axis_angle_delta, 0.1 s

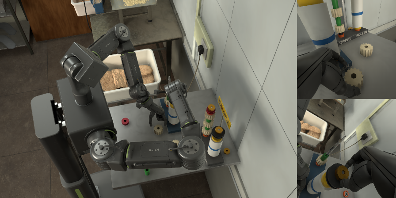R 451 45 248, 0 0 -100, 55 83 0, 12, tips 6 23 103, 13 56 105, 6 37 53, -8 36 47, -18 35 42. L 362 46 48, -18 -51 -84, -94 34 0, 39, tips 13 -4 105, 12 -74 105, 5 -36 62, -8 -34 55, -18 -33 50. Base. Camera 91 -784 1476, 16 57 -81, 95 -32 -4

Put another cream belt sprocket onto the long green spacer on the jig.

right position: -0.3 0.1 0.0; rotation: 0.01 0.23 -0.97 0.5; gripper: 0.0; thumb: 2.0 2.9 -1.2; index: 0.4 -2.6 -1.1; middle: 0.0 0.0 0.0; ring: 0.0 -0.1 0.0; little: 0.0 0.0 0.0
left position: -0.3 -0.7 -0.9; gripper: 3.9; thumb: 0.0 0.0 0.0; index: 0.0 0.0 0.0; middle: 0.0 0.0 0.0; ring: 0.0 0.0 0.0; little: 0.1 0.0 0.0
base: 0.0 0.0 0.0
